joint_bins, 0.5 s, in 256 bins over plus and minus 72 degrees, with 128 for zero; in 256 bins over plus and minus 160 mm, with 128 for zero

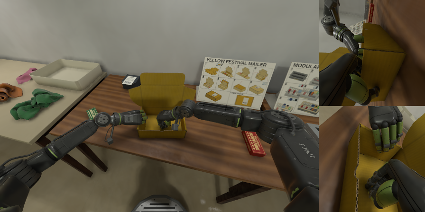R joints 72 31 -94 89 77 -38 -5, 496 -21 16, 2 2 -100, 44 90 3, 0, tips 11 41 119, 22 48 125, 2 48 124, -12 51 122, -28 53 109. L joints 36 44 -52 95 97 -33 -97, 528 101 46, 66 -29 -70, 18 96 -23, 15, tips 15 -27 123, 21 -58 126, 4 -57 125, -12 -54 122, -27 -54 109. Torso joints 393. Base. Head 0 45. Camera 99 0 585, 71 0 -71, 0 -100 0

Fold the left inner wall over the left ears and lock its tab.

128 128 128 128 128 128 128 0 128 128 128 128 128 128 128 128 128 128 128 128 128 128 128 125 126 129 124 131 128 121 5 128 128 128 128 128 128 128 128 128 128 128 128 128 128 128 128 128 128 128 128 128
